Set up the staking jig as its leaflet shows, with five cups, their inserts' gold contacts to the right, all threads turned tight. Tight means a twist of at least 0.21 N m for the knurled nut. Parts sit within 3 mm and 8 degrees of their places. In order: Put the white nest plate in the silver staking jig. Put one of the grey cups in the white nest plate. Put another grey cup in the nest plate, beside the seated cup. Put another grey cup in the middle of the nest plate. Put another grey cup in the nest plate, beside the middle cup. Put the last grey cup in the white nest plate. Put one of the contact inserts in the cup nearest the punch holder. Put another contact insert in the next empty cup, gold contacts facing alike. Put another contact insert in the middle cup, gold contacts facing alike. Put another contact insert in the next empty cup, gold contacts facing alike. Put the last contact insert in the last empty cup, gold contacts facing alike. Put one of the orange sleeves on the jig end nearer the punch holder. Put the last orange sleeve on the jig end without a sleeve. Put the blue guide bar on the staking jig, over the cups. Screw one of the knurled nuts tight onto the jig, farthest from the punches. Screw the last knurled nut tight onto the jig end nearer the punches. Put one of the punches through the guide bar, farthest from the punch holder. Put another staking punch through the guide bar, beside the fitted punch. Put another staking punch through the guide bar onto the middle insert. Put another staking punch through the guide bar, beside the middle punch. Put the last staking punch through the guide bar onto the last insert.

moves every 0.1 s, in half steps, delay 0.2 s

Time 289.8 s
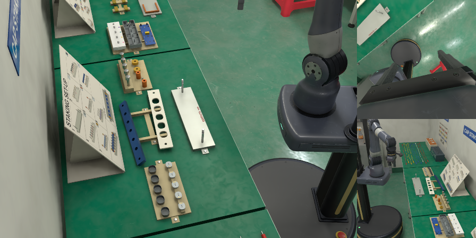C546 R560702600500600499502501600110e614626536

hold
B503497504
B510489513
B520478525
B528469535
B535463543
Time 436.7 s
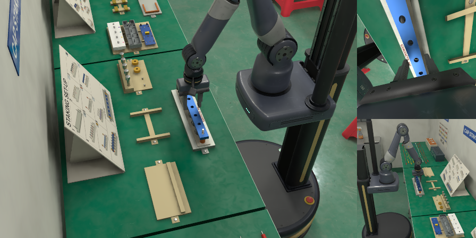C546 R517768528501600500403501474044e553632539

R446484565500518500500
R436494578500526500500
R431498585500530500500
R430500587500534500500
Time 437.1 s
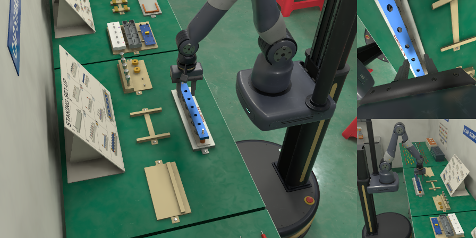C546 R508762539501600499401500485041e552632546

R430500587502536501500
R428500586502538501500
R428500586502540501500
R431500585502538501500
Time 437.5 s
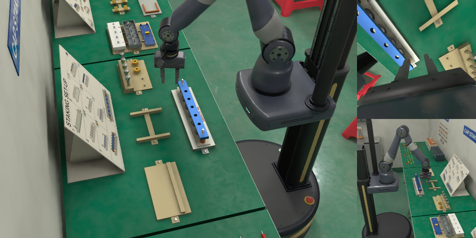C546 R492762557501600499401501512041e543637555

R431498585502538501500
R429498584502536501500
R431500585501532503500
R432500581499528502500
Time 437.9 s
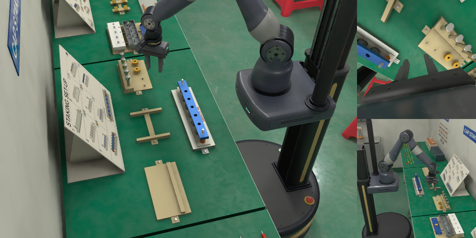C546 R476762576501600499408501540041e534645564

R441504572500522500500
R455526554502516501500
R472550533502508501500
R486556516502504501500
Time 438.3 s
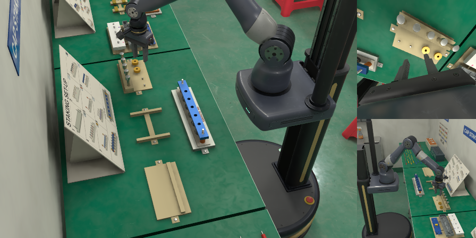C546 R462764593500600499418501557041e526655572

R496550505
R502532501
R503514499
hold
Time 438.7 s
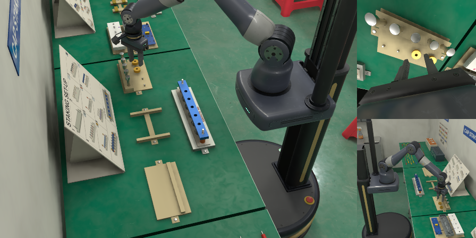C546 R459775596501600500420501560041e521662575

hold
R500498500
hold
R503500499
R503504499
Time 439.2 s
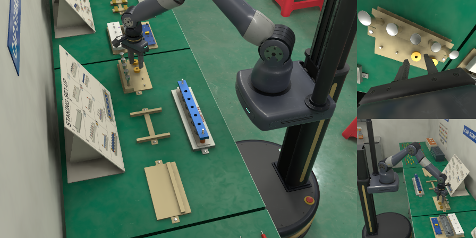C546 R459776596500600500420500559041e520662575

R503512499499500502500
R502522501
R502528501
R501524498
